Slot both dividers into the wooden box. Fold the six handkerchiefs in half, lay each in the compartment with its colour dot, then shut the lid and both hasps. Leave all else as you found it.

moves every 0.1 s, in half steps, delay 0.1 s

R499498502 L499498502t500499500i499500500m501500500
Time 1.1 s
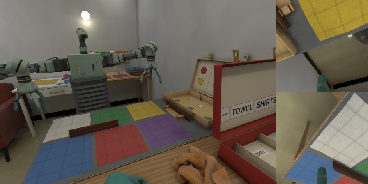C521 R339582420500600500590500543142t500418647i571541647m429541647e274535446 L522567484500600500410500457142t500582647i571459647m429459647e518517554

L494498498500498500500t500491500i492505500m508505500
L487500494500496500500t500488500i490506500m510506500
L476504484500490500500t500489500i490506500m510506500
L464510474500484500500t500492500i491505500m509505500
L451514462500478500500t500494500i490506500m510506500
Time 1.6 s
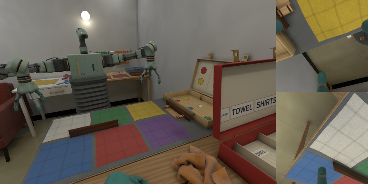C521 R339582420500600500590500543142t500418647i571541647m429541647e274535446 L521567483500600500411500455125t500570647i561465647m439465647e518517553

L441518455500474500500t500495500i490506500m510505500
L436520449500470500500t500495500i490505500m510505500
L432520448498470499500t500493500i490506500m510506500
L432520448498470499500t500492500i490506500m510506500
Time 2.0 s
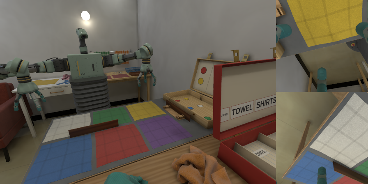C521 R339582420500600500590500543142t500418647i571541647m429541647e274535446 L512570476500600501418500442102t500563647i549471647m450471647e517519546

L432520448498470499500t500492500i490506500m510506500
L434520448500468500500t500492500i490506500m510506500
L434520448500468500500t500491500i490506500m510506500
L434520448500470500500t500492500i489506500m511506500
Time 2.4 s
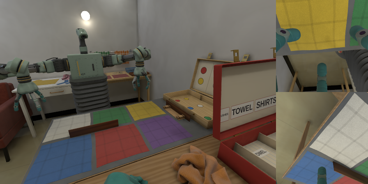C521 R339582420500600500590500543142t500418647i571541647m429541647e274535446 L500574466500600500430501428077t500553647i538478647m462478647e514521535

L432520450499470502500t500489500i490505500m510506500
L432520450499470502500t500488500i495503500m505503500
L434520448498470499500t500488500i497502500m503502500
L434520448498470499500t500494499i498501499m502501499
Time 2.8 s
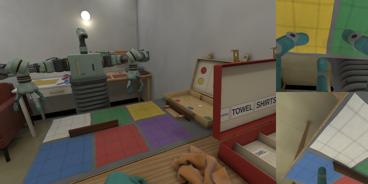C521 R339582420500600500590500543142t500418647i571541647m429541647e274535446 L489578457500600501445500417052t500540647i527484647m473485647e510524524

L434520448498470499500t500492497i488507495m512507495
L434520450500468500500t500495500i499500500m501500500
L434520450500470500500t500494499i493504498m507504498
L434520448500470500500t500487496i487508494m513508494
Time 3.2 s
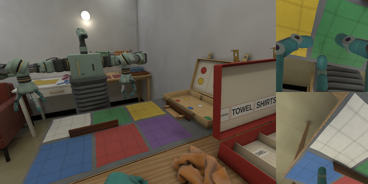C521 R339582420500600500590500543142t500418647i571541647m429541647e274535446 L476582447500600501463501407036t500530646i521488645m479488645e502528510

L434520448498470501500t500499500i501500500m499500500
L434520448498470499500t500504502i509495503m492495503
L436522451498470499500t500507503
L434520450500470500500m493496502
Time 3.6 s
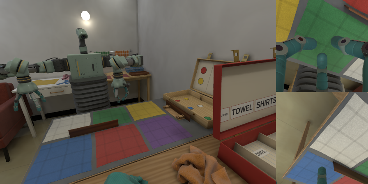C521 R339582420500600500590500543142t500418647i571541647m429541647e274535446 L464586438500600500481500402034t500528646i521488645m479488645e493531500

L434520448500468500500e435528440
L434520448500468500500
L436520449498470499500
L436520451498470499500
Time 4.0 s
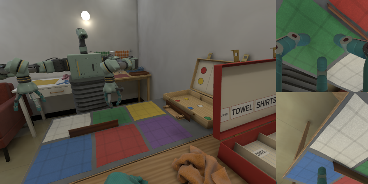C521 R339583420500600500590500543142t500418647i571541647m429541647e274535446 L453590428500600501499501400042t500529647i525486647m475486646e482535490

L436520451498470499500
L434520450498470499500
L434520448498470501500
L438518451498472501500
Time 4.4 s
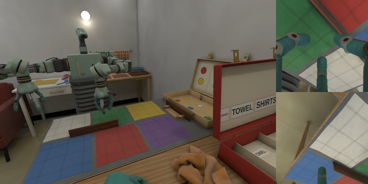C521 R339582420500600500590500543142t500418647i571541647m429541647e274535446 L443594420501600501515501401042t500529647i525485647m475485646e473537484

L445516456500474500500
L456512468500478500500
L467510477498484499500
L481504488498490499500
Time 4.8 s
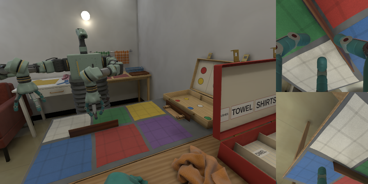C521 R339583420500600500590500543142t500418647i571541647m429541647e274535446 L433597412500600501531501405042t500529647i525485647m475485646e458539478

hold
hold
hold
hold
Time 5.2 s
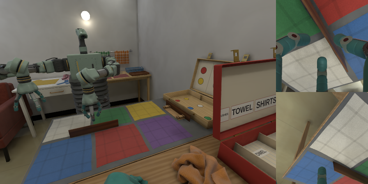C521 R339582420500600500590500543142t500418647i571541647m429541647e274535446 L430598410500600500535500406042t500529647i525485647m475485646e454540477

hold
hold
L500496506
L502494507
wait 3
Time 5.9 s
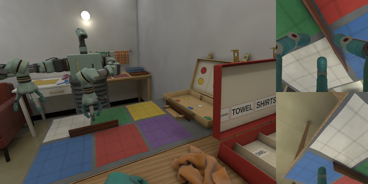C521 R339582420500600500590500543142t500418647i571541647m429541647e274535446 L430598410500600500535500406042t500529647i525485647m475485646e455539477

L501504504
L501510504
L501522504
L501532504
L499542504
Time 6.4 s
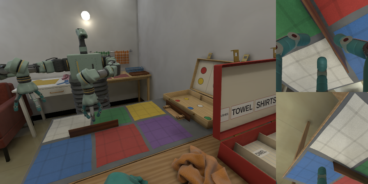C521 R339582420500600500590500543142t500418647i571541647m429541647e274535446 L430599410500600500535500406042t500529647i525485647m475485646e455540477

L499548504
L499548502
L501542504
L501530504
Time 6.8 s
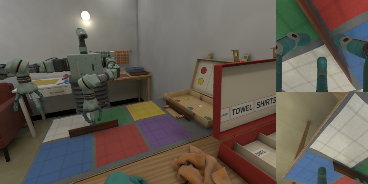C521 R339583420500600500590500543142t500418647i571541647m429541647e274535446 L430609410500600500535500406042t500529647i525485647m475485646e453547477

L501520504
L501510502
hold
hold
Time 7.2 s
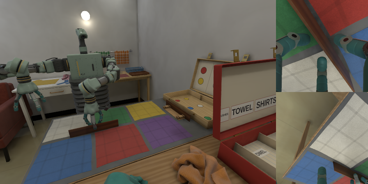C521 R339582420500600500590500543142t500418647i571541647m429541647e274535446 L430613410500600500535500406042t500529647i525485647m475485646e453549477

hold
Lt500496500i496502500m503502500
Lt500495500m504502500
Lt500495500i496502500m504502500
Lt500495500i496502500m504502500
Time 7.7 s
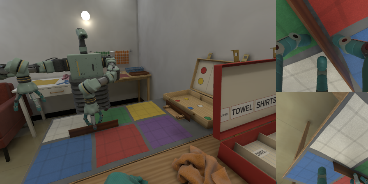C521 R339582420500600500590500543142t500418647i571541647m429541647e274535446 L430613410500600500535500406035t500525647i522487647m477487646e453549477

Lt500495500i496502500m504502500
Lt500495500i496503500m504502500
Lt500495500i496503500m504502500
Lt500495500i496503500m504503500
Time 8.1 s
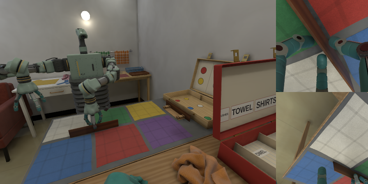C521 R339582420500600500590500543142t500418647i571541647m429541647e274535446 L430613410500600500535500406026t500520647i519489647m481489646e453549477

Lt500495500i495502500m504503500
Lt500495500i495502500m504503500
Lt500495500i495502500m504502500
Lt500495500i495503500m504502500
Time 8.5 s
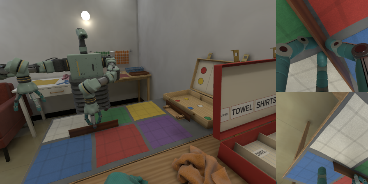C521 R339582420500600500590500543142t500418647i571541647m429541647e274535446 L430613410500600500535500406015t500514647i514492647m486492647e453549477

Lt500495500i495503500m505502500
Lt500501500i495503500m505503500
Lt500501499i495504499m500500499
Lt500498499m501502499
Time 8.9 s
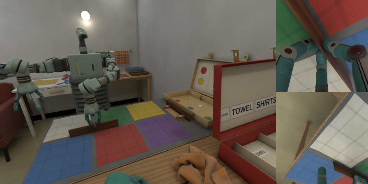C521 R339582420500600500590500543142t500418647i571541647m429541647e274535446 L430613410500600500535500406007t500511647i509493648m490493647e453548477

Lt500488495i489508492m511507493
Lt500480490i480513484m521513486
Lt500475484i474517476m527516478
hold
